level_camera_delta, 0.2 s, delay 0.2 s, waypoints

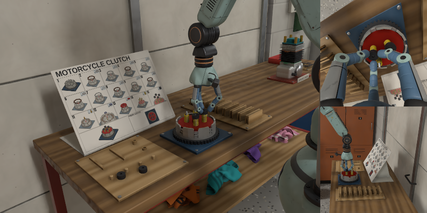R 128 385 938, 0 100 0, -97 0 25, 21, tips 0 -19 145, 16 9 145, -16 10 146. Base. Camera 1334, -2 37 93, 100 6 0

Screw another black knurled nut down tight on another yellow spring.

R500501501500390499500t500500500i500500500m500500500 B500500500
